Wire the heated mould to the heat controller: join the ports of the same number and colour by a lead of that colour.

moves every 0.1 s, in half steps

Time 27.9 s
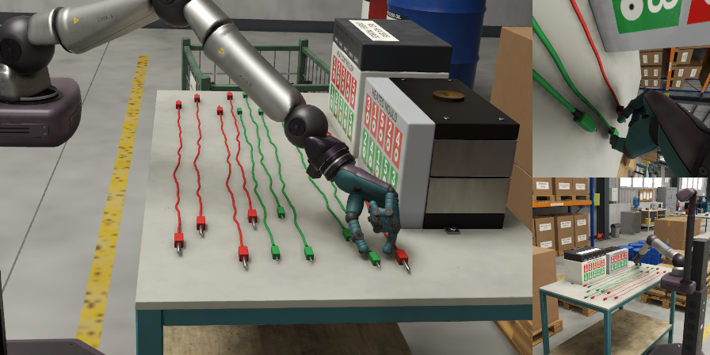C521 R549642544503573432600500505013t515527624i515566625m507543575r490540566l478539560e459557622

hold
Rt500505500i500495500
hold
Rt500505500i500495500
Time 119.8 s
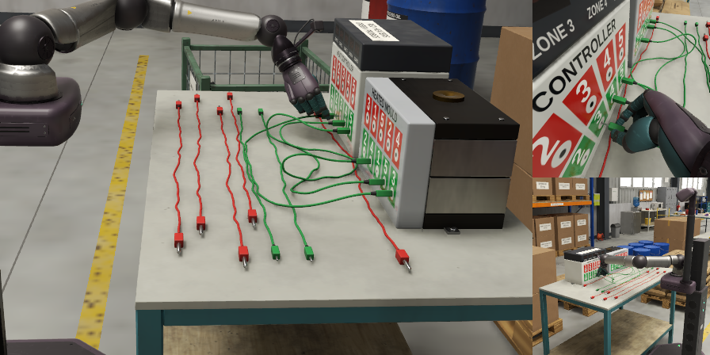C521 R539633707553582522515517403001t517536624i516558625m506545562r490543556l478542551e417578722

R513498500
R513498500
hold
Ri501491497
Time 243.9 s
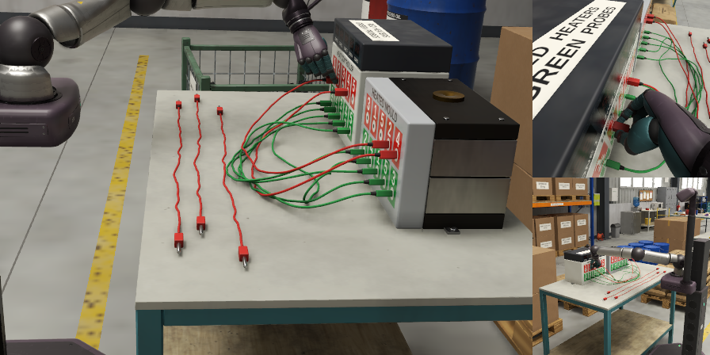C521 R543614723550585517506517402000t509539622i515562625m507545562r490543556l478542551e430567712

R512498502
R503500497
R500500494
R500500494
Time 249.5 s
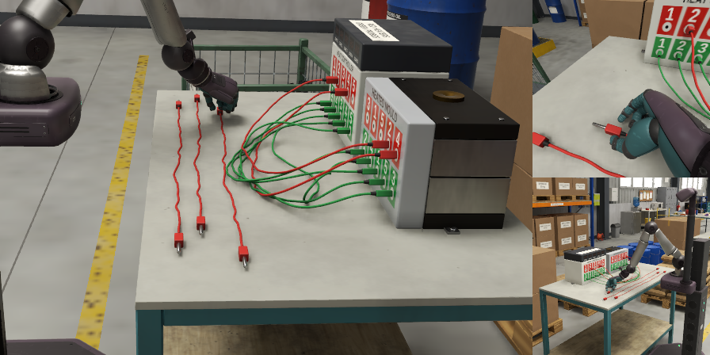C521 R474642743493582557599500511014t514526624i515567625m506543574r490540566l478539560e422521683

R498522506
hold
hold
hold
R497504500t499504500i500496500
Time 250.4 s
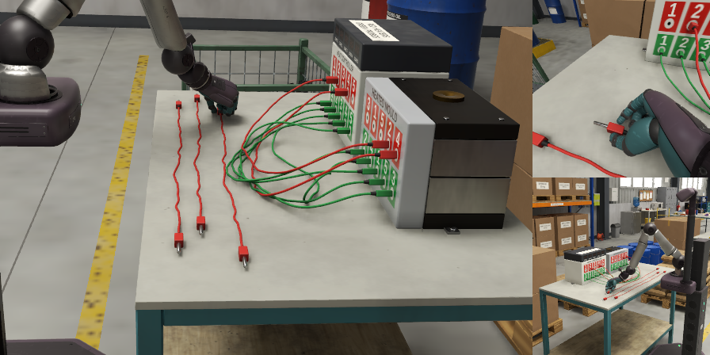C521 R474644743494582557599500511007t516531625i515563626m506543574r490540566l478539560e423523686

Rt499505500i501495500
Rt499505500i501494500
Rt498505500i500494500
R497504497t499506498i501494498
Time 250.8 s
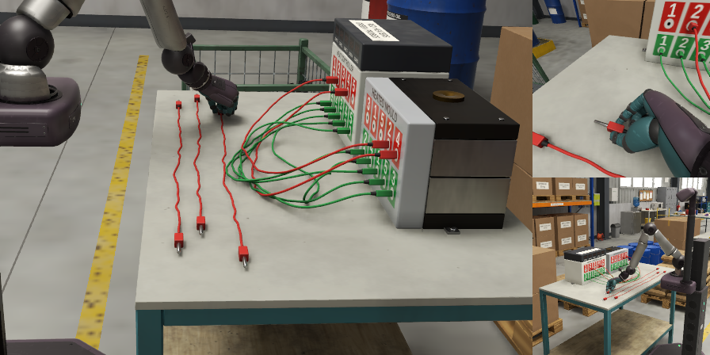C521 R474644743494582557599500511004t517533625i516560627m506543574r490540566l478539560e423523686

Rt500516494i502485494m500500498r500500498l501501498
Rt501525490i504477489m500500497r500500497
Rt501526489i504476489l501501497
Rt501526489i504475488m500500497r500500497l501500497
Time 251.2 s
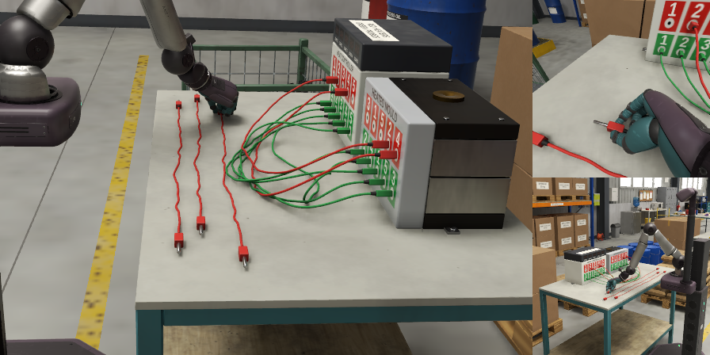C521 R474644743494582557599500511001t517535624i517558625m506543571r490540563l479540557e423523686

Rm500500497r500500497
Rm500500497l500500498
Rm500500497r500500497l500500498
hold
Rm500500497r500501497l500501498
hold
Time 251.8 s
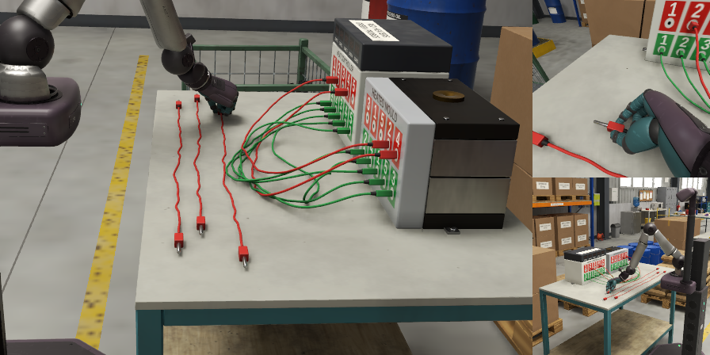C521 R474644743494582557599500511001t517535624i517558625m506544566r490541558l479540553e423523686

R500488497500504500500m500500497r500501498l500501498
R504464495502508501500
R511440493502516504500t501522492i503478491m500501498r500501498l500501499
R519428490503528505500t501514495i502485494l500501499
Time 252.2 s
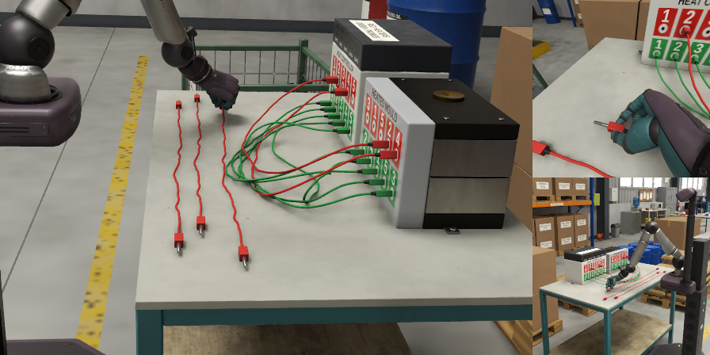C521 R476638743496582558600501505002t516535624i516559626m506544563r490542556l478541551e420520684

R526430488505538509500t501511497i502488496m500501499r499501499
R529436488504544514500i502488496r499501499
R530440489506544518500
R529442490506544521500t501513496r500501500
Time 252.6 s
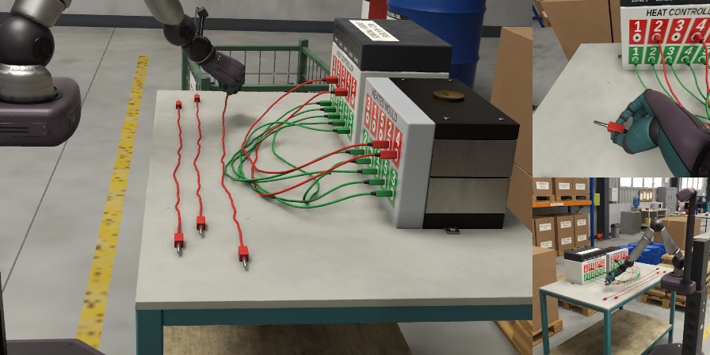C521 R481628741503580560598510481003t516534625i516559626m506545563r490543556l478542551e408515685

R529444490506542524500t501515495i502486495
R529444490505542525500t501513496i502488496
R529446490505542525500
R529446490505542525500t502514495i502487495
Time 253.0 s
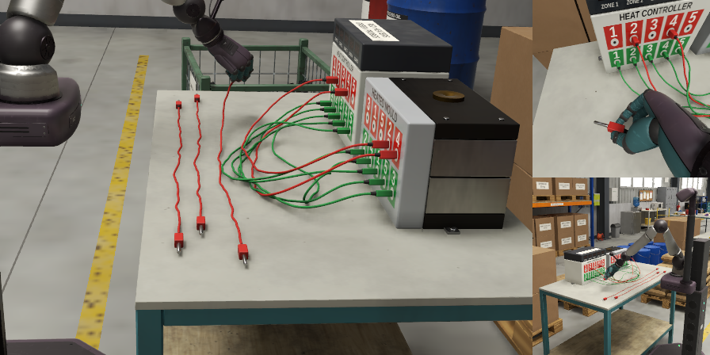C521 R486619740506579561588524459003t516534625i516559626m506545563r490543556l478542551e396515691

R530448489504542524500t502512496i502488496e457524545
R534450487500544521500e470528542
R537454487497546519500e479534547
R540458487496546515500e486542551
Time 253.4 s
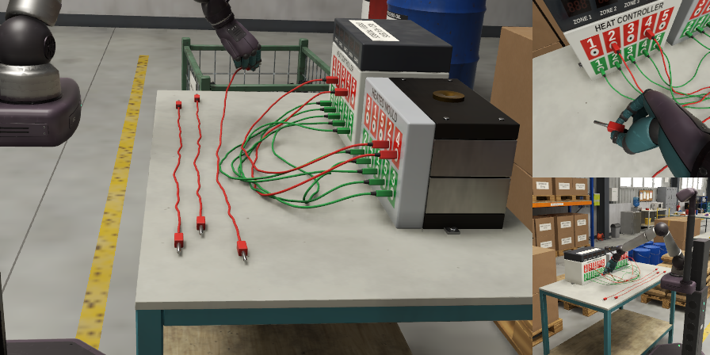C521 R492611738512580559571534439003t516534624i516559626m506545563r490543556l478542551e390519699

R540464487495548509500
R544470485493548502500
R547480485493548496500
R553490484492548491500
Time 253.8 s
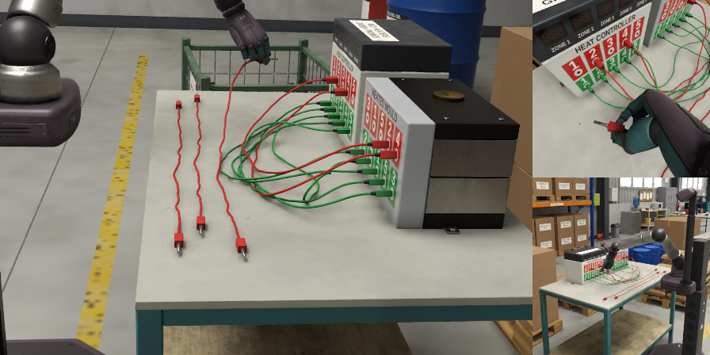C521 R501607736526582551551533421003t516534624i516559626m506545563r490543556l478542551e389527708

R557502485493546489500
R561510486492546488500
R567516488493546486500
R572520492495544488500
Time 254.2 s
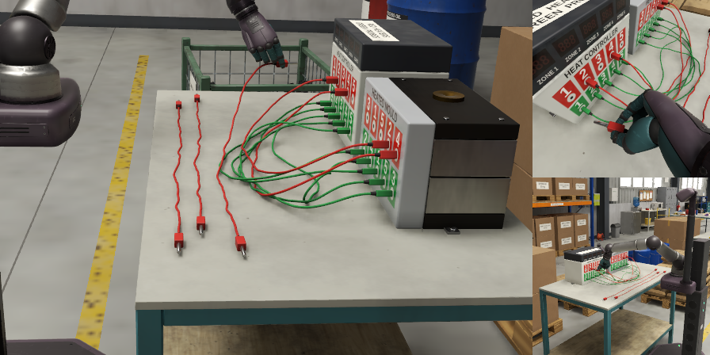C521 R512609734544582538530526408003t516534624i516559626m506545563r490543556l478542551e393541717

R575524498496538489500
R574526502498532493500
R569524505498524496500
R563522509501518498500
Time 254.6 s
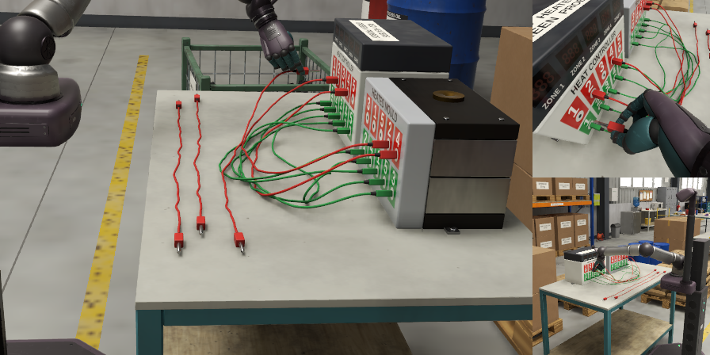C521 R525613734553580528514524404003t516534624i516559626m506545563r490543556l478542551e405554721

R546516507503512500500
R526508503
R510502501
hold
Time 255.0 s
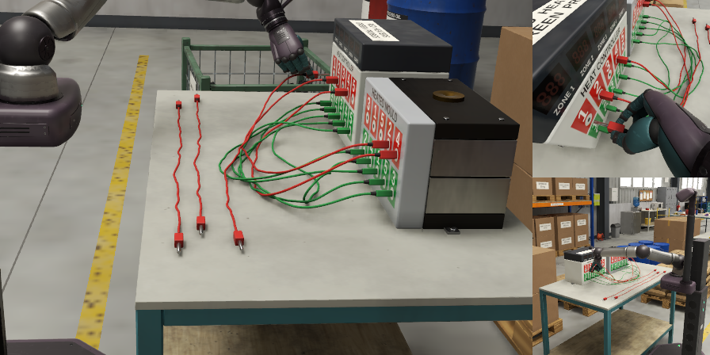C521 R530615735554580526510525404003t516534624i516559626m506545563r490543556l478542551e413559720

R498498499500500500500
hold
hold
R501494498500502503500
R504494498500506506500
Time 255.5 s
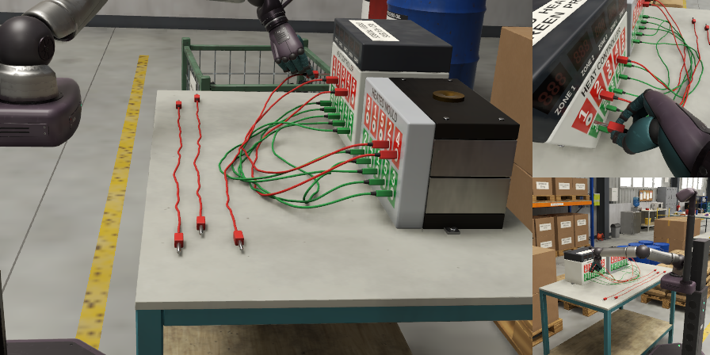C521 R530614736553581526509525404003t516534624i516559626m506545563r490543556l478542551e414559719

R510494498
R513496497
R514496499499500502500
R514498499
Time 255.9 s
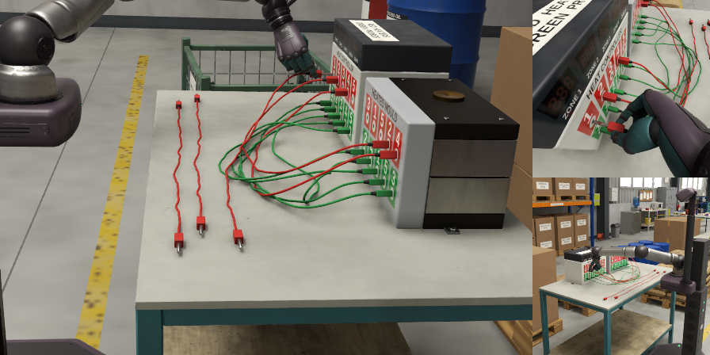C521 R532614736552582525507525403003t516534624i516559626m506545563r490543556l478542551e418561718

R517498499
R518498500
hold
R507498498
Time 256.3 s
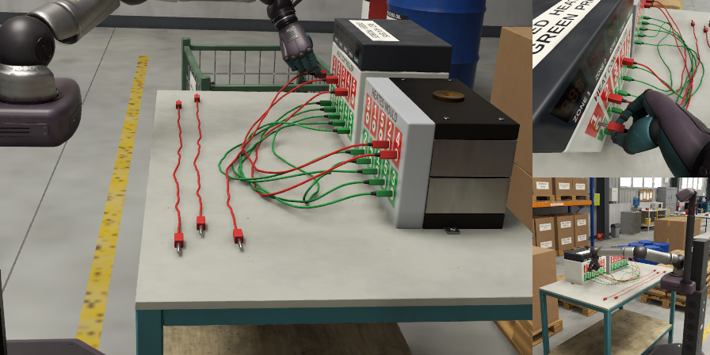C521 R535614736552582524507524403003t516534624i516559626m506545563r490543556l478542551e422562716

R501498498
Rt503513496i502486495
Rt503515495i502483494
Rt504518494i503481493
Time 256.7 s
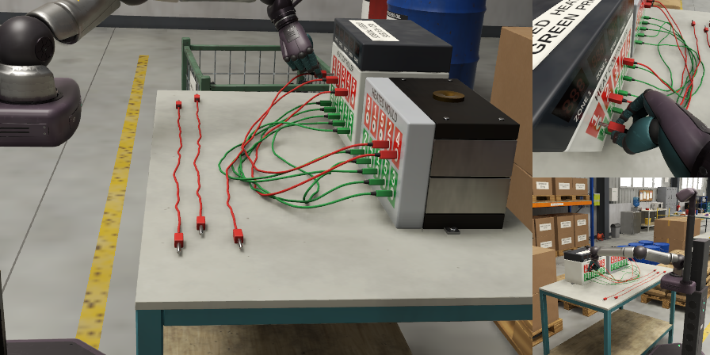C521 R535614736552582524507524403002t516534624i516559626m506545563r490543556l478542551e422562716

R504498498t505527489i506473488
R512498502t506533484i507467482
R520496504t506535483i508466481
R528496508
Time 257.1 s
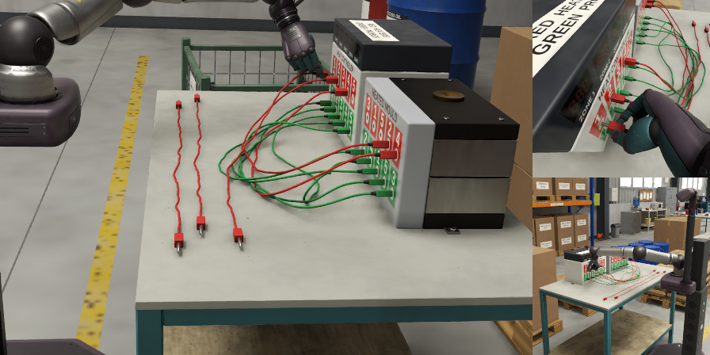C521 R537614736552582524507524403001t516536624i516559626m506545563r490543556l478542551e424563715

R529496509
R529494509
R535496508t505533483i508464480
R539498507
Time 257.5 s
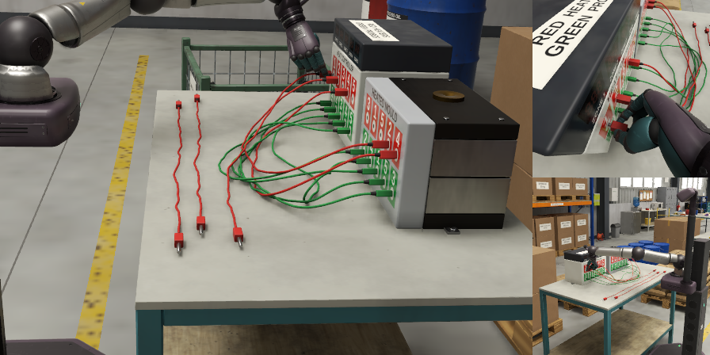C521 R539614737551583524506524403000t513538623i515561626m506545563r490543556l478542551e431567711

R535498505
hold
R513498500
R504500495t509529486
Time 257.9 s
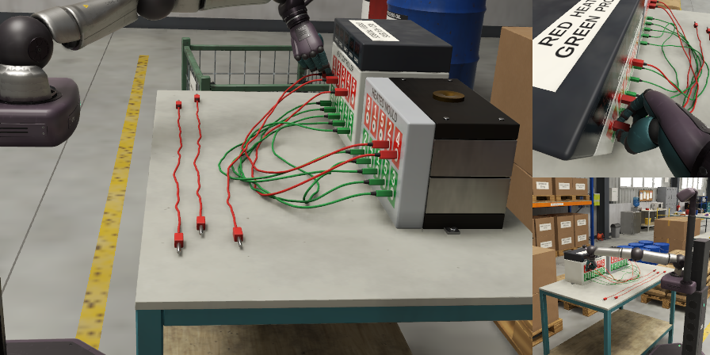C521 R542614738551583523506524403000t509540622i515563626m506545563r490543556l478542551e436569708

R498500493
R498500493
hold
R502500494t509531484i508462480
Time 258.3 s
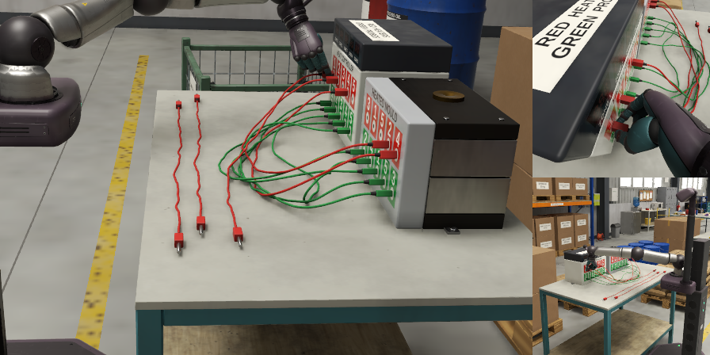C521 R541614737551582524507524403000t511539623i515561626m506545563r490543556l478542551e432567711

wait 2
Rt506524489i506471487
Rt502508497i502490497
Rt500499500i500501500
Rt500497500i499503500
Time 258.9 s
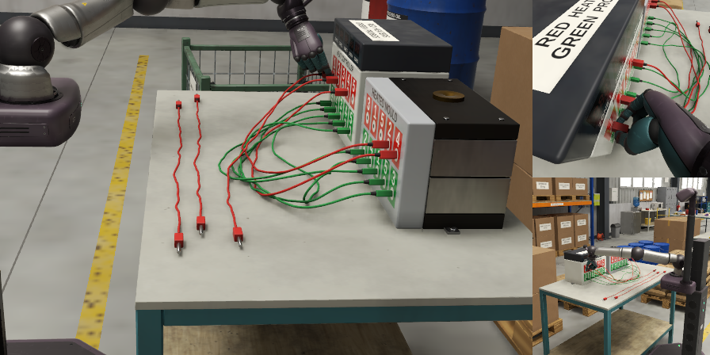C521 R541614737552582524507524403003t510536623i515563626m506545563r490543556l478542551e432567711

Rt500496500i499505500
Rt503490500i500507499m500499505r500498504l500498504
Rt505490501i500504499m500499504r500499504l500499503
Ri500501499m500499508r500498507l501498506
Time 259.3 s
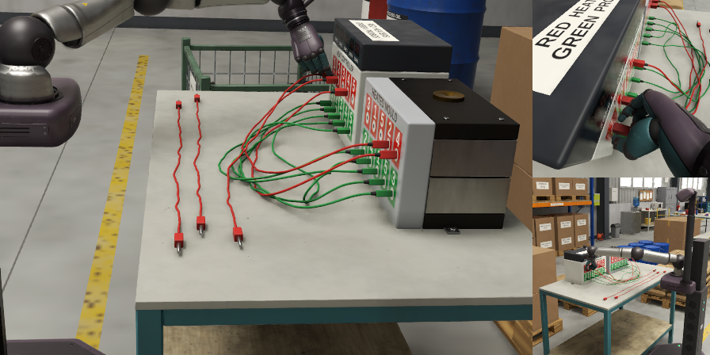C521 R542614737552582524507524403015t513527624i515569625m507544567r490541559l478540554e432567711

Rt502498501i500499500l501500503
Rr500500504l500500503
R494496498m500500502r500500502l500500502
R478482492m500500502r500500502
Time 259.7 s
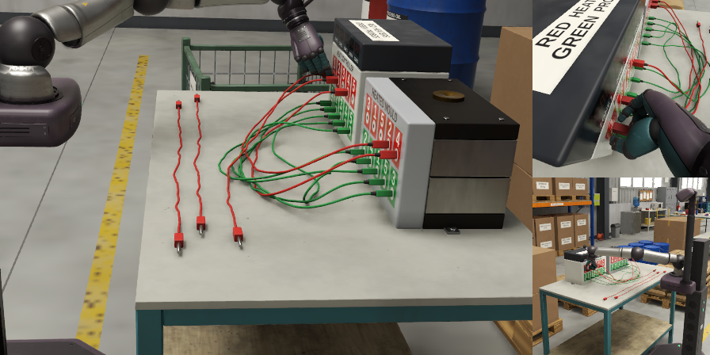C521 R542614737552582524507524403015t515526624i515568625m507543571r490541564l478540558e432567711

R456466487m500500502
R432448482499496502500m500500502r500500502l501500501
R411440478495492503500e397432539
R400438463488486508500
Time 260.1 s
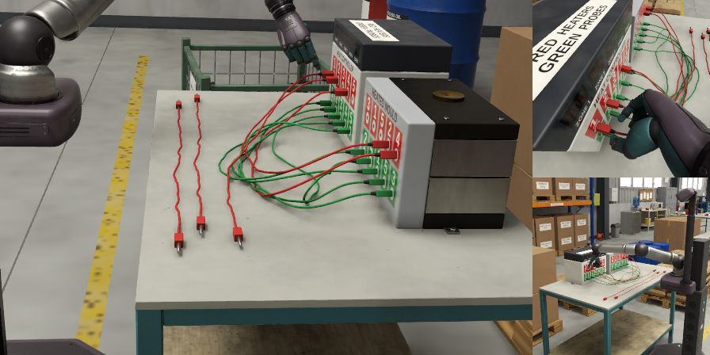C521 R531606734550583525510523403014t515526624i515568625m507543573r490541566l479540559e419557716

R399444444484480510500l500499501
R414460412480474515500
R433480387480470517500
R454496368480468520500
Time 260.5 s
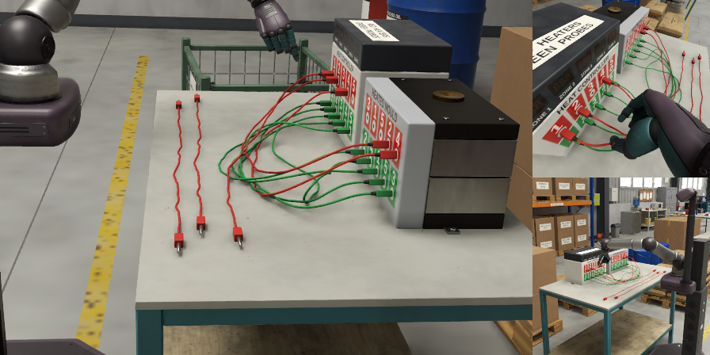C521 R517600720540589522523514404014t515526624i515568625m507543574r490541566l479539560e402544717

R466506360482468521500
R473512358482468521500
R477512356484466523500
R479514357484466526500
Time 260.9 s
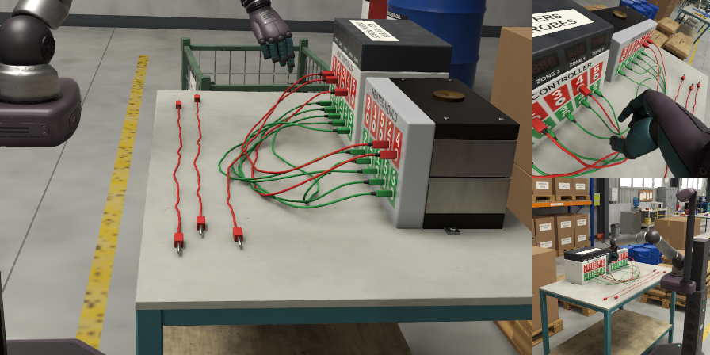C521 R513602699526594520538509408014t515526624i515568625m507543574r490541566l479539560e400532709

R480514358487464528500
R482514360486464530500e534450435
R482512362487464531500e538456433
R481512367487464531500
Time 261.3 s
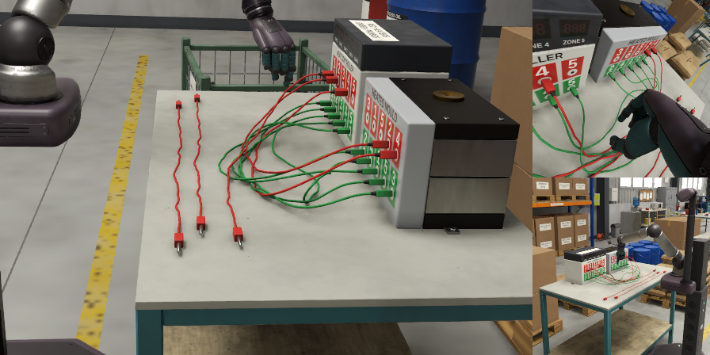C521 R510605676507599515554509417014t515526624i515568625m507543574r490541566l479539560e405523698

R481512367490464531500
R481512367490462531500
R481512364491462529500
R479514363491460526500
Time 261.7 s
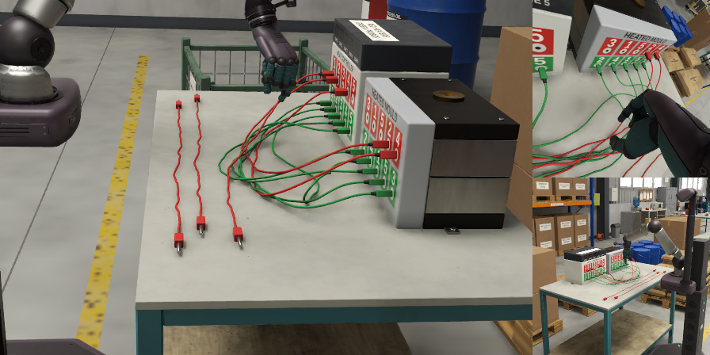C521 R506607651484598508570517431014t515526624i515568625m507543574r490541566l479539560e413517686

R479514360491460524500
R478514361490460518500
R476514360490460512500
R475514362486460504500
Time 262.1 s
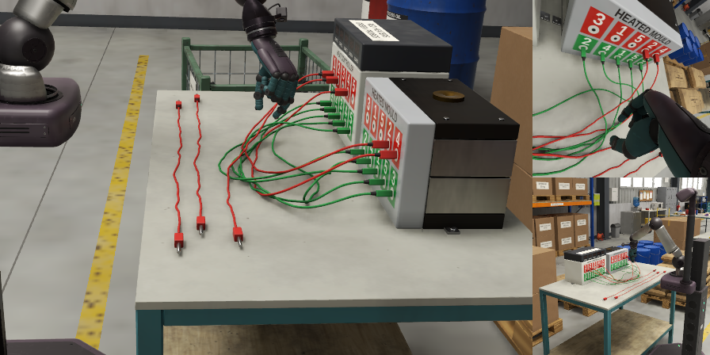C521 R503610628473596497582521447014t515526624i515568625m507543574r490541566l479539560e419514672

R474514360484460497500
R474514363478460492500
R472514365476460488500
R472514372470462486500
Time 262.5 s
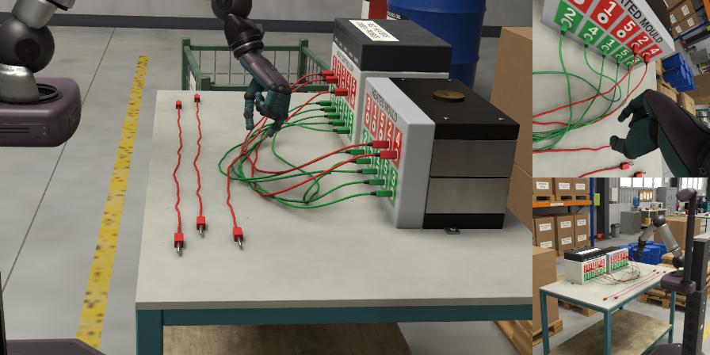C521 R499613604480596480593512466014t515526624i515568625m507543574r490541566l479539560e419510660

R472514378469466484500
R474514382466468485500
R474514384465468486500
R476514383463468488500
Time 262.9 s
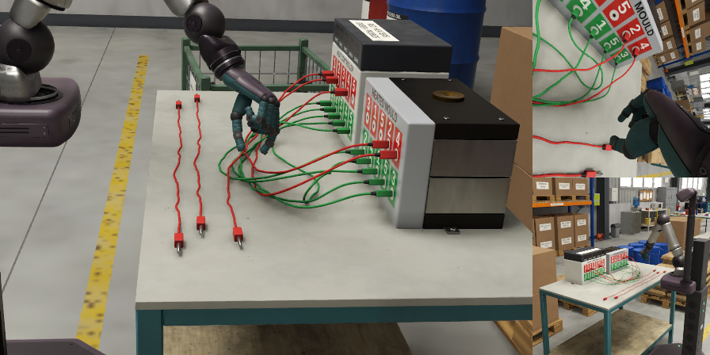C521 R496615584494591460599499483014t515526624i515568625m507543574r490541566l479539560e418508647

R476516383462470489500
R474526384461470493500
R476540391463468498500
R481566414468470504500
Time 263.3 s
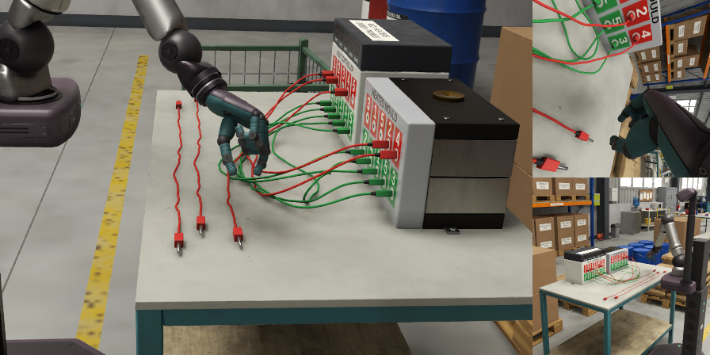C521 R493620564505580441600495502014t515526624i515568625m507543574r490541566l479539560e419509630

R485586440474472507500
R490590468481478507500
R493578486486484507500
R495550496
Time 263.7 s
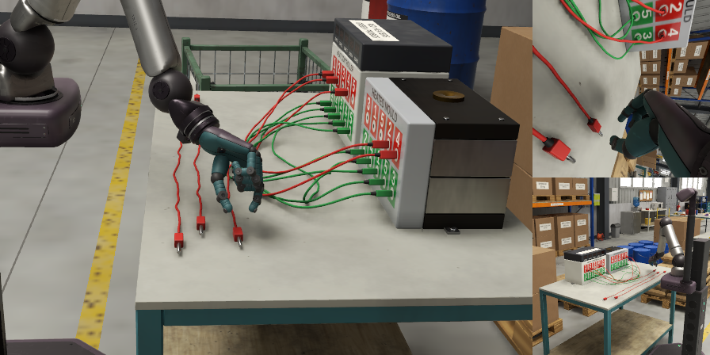C521 R492633558510574433599500514014t515526624i515568625m507543574r490541566l479539560e428517621

hold
hold
R499500502
R499500502
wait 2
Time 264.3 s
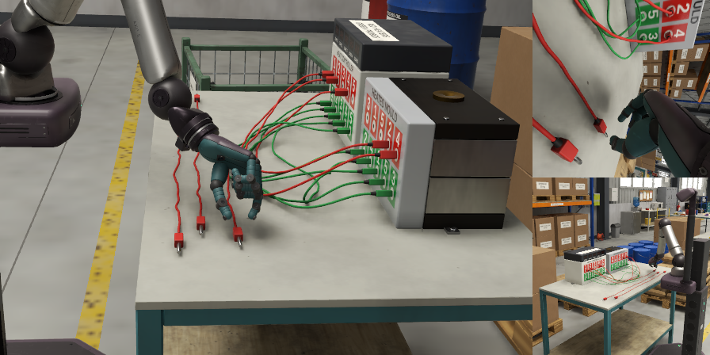C521 R492635558510573433599500515014t515526624i515568625m507543574r490541566l479539560e431519620

hold
R497500503
hold
hold
R499498502
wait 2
R497518503
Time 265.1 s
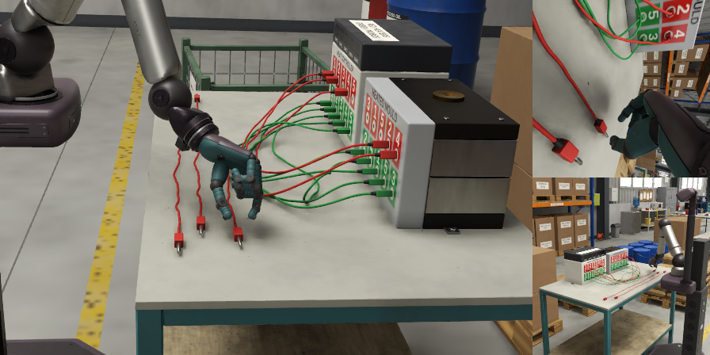C521 R492635558510573433599500515014t515526624i515568625m507543574r490541566l479539560e431519620

R496538505498502499500
R496550505
R496546502
R497530500
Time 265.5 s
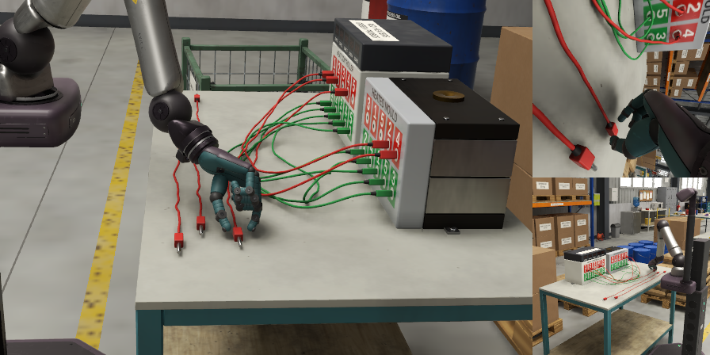C521 R492642559510573432599500514014t515526624i515568625m507543574r490541566l479539560e436524620

hold
hold
Rt501500500
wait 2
Rt501505500i501495500
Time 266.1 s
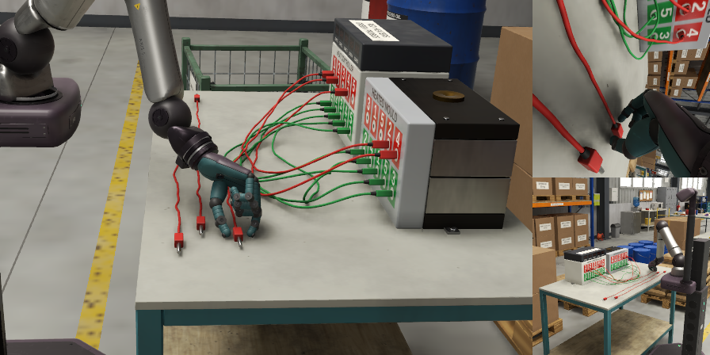C521 R492644559510573432599500514014t514526624i515568625m507543574r490541566l479539560e437525620

hold
Ri500495500
Rt500504500i500494500
Rt500504500i500494500
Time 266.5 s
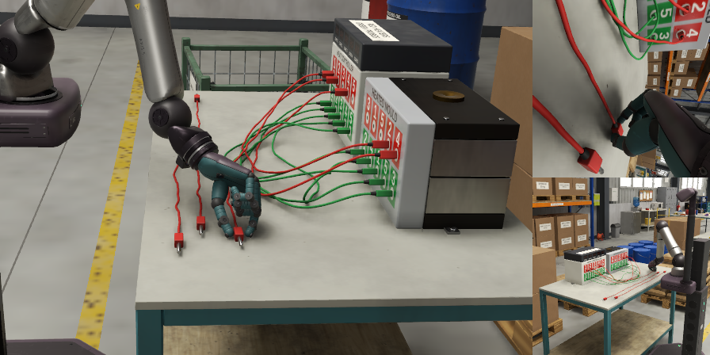C521 R492644559510573432599500514007t515531624i515563626m507543574r490541566l479539560e437525620

Ri501493500
Rt500504500i501492499
Rt500504500i501491499
Rt501505498i502491497r500500499
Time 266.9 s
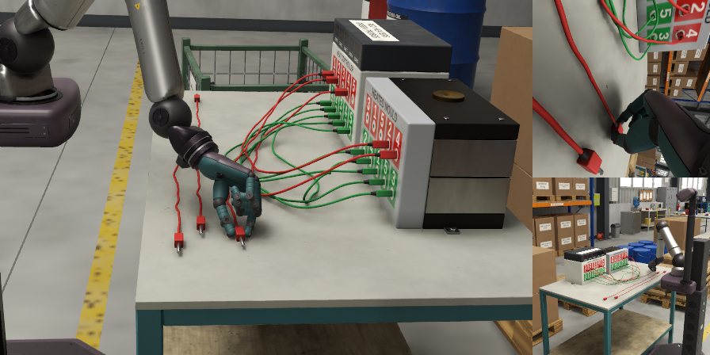C521 R492644559510573432599500514003t515533625i515560627m507543574r490541566l479539560e437525620

Rt502515494i503483493m500501498r500500497l501501498
Rt503524490i505475488m500500497l501500497
Rt503526489i505474488m500500497r500500497
Rt503525490m500500497r500500497l501500497
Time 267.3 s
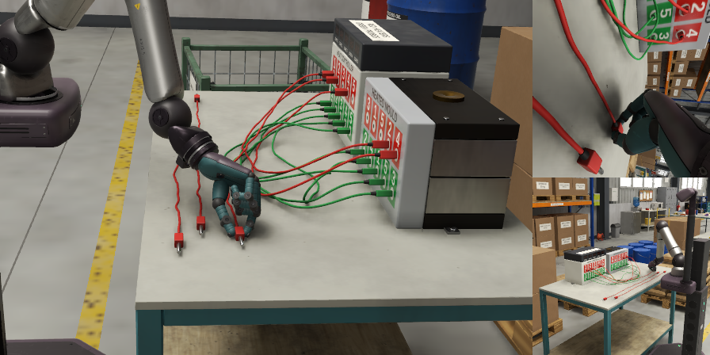C521 R492644559510573432599500514001t515535624i516558626m507543571r490541563l479539557e437525620

Rm500500497r500500497
Rm500500497r500500497l501500497
Rm500500497r500500497l500500498
hold
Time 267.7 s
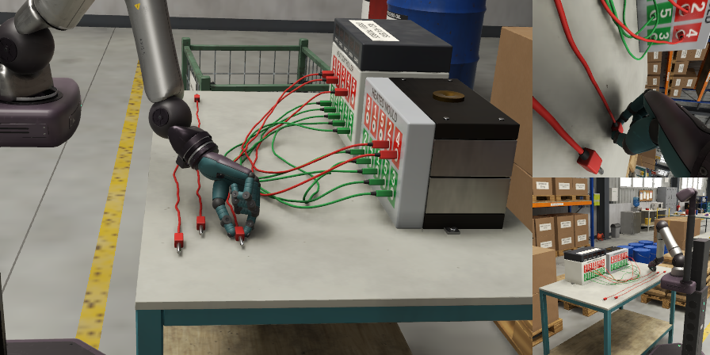C521 R492644559510573432599500514001t515535624i516558626m507544567r490540559l479539554e437525620

Rm500500497r500501497l500501498
R497496500
R499474504500496500500m500500497
R505450512499492502500i505475489m500501498r499501498l500501499
R516430531496480505500t502518494i503482493m500501498
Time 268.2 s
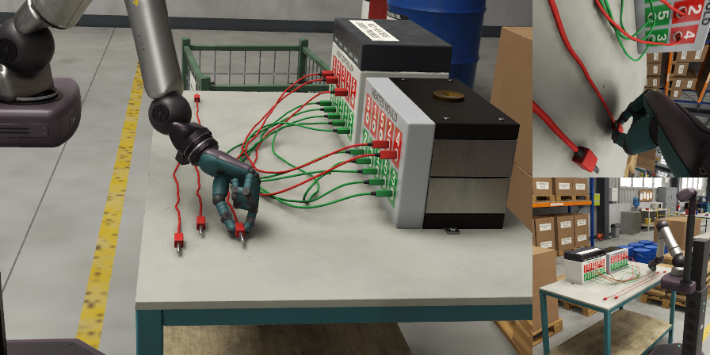C521 R492641560511573432599500516002t515535624i516558626m507544564r490541557l479540552e435523620

R521424549494468508500t501511497i502488496
R527428562490458512500r500502499l500501499
R527432564487456515500
R528436563487456518500i502488496
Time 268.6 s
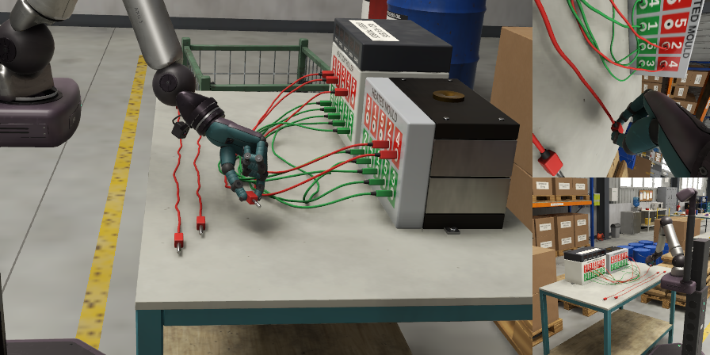C521 R497629569521570432593507536003t515534624i516559626m507545563r490543556l478542551e425515623

R527440562488458521500
R525444557486460522500t501513496i502487496
R523450553486464522500
R523456548488468521500t501512496i502488496
